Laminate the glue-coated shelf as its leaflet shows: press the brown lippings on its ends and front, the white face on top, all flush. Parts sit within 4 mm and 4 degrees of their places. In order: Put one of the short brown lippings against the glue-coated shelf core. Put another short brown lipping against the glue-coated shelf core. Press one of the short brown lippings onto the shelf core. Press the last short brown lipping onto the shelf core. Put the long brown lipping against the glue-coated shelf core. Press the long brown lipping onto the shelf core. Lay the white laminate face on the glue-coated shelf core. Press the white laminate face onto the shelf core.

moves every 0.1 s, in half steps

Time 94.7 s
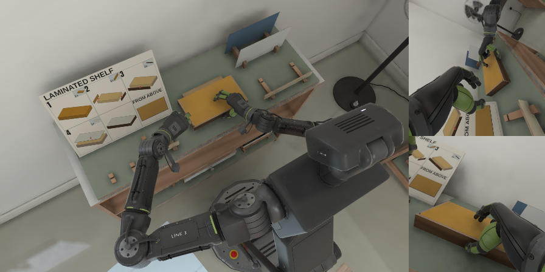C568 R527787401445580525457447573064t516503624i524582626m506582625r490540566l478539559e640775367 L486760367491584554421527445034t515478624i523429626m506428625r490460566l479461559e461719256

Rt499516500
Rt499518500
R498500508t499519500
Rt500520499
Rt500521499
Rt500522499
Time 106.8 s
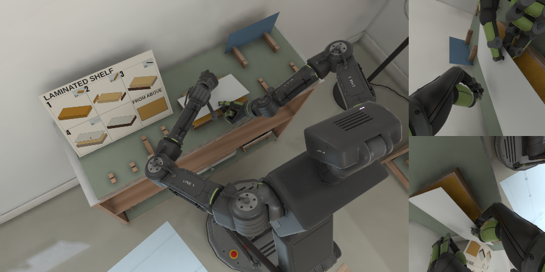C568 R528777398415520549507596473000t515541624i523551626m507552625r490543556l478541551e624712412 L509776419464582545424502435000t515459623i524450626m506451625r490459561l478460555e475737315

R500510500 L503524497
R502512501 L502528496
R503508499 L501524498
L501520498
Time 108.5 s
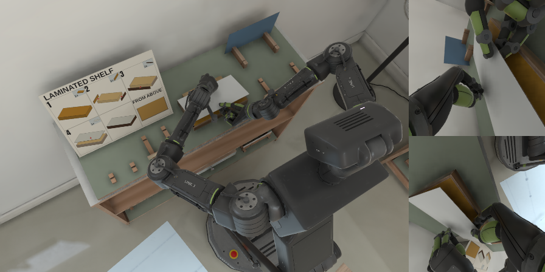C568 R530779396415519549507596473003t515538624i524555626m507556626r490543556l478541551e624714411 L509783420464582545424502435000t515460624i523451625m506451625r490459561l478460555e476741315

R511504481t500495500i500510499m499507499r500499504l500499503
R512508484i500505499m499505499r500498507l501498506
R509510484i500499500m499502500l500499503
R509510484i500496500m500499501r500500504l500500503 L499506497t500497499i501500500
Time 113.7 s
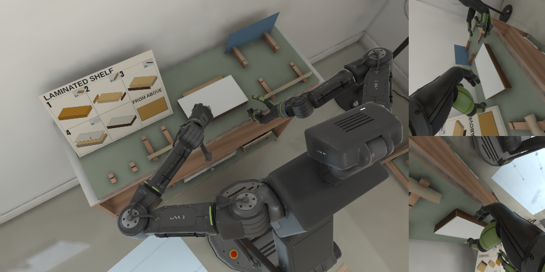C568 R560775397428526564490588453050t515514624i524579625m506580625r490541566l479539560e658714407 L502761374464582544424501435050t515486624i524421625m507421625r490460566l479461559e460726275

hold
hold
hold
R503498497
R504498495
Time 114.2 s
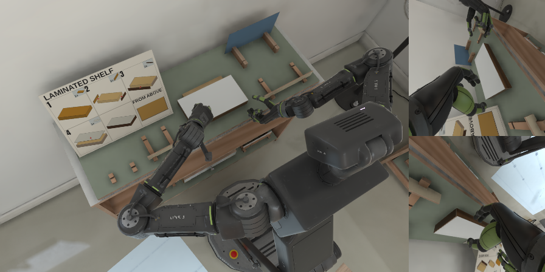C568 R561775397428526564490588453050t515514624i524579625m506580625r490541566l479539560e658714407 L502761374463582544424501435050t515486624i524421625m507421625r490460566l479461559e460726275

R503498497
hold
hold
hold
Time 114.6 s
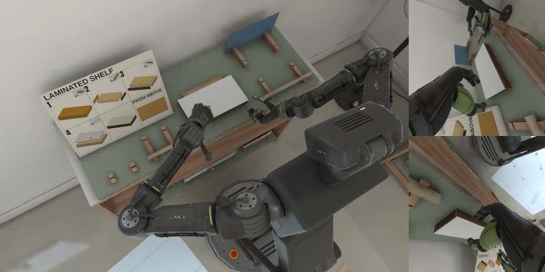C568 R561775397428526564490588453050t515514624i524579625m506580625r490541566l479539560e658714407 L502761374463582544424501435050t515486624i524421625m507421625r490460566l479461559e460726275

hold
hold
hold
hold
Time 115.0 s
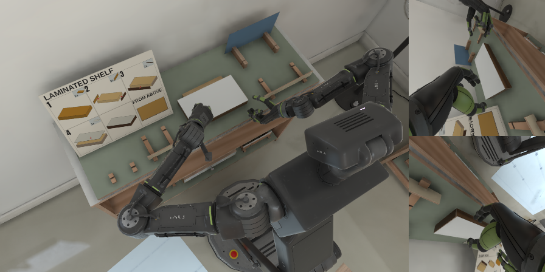C568 R561775397428526564490588453050t515514624i524579625m506580625r490541566l479539560e658714407 L502761374463582544424501435050t515486624i524421625m507421625r490460566l479461559e460726275

done
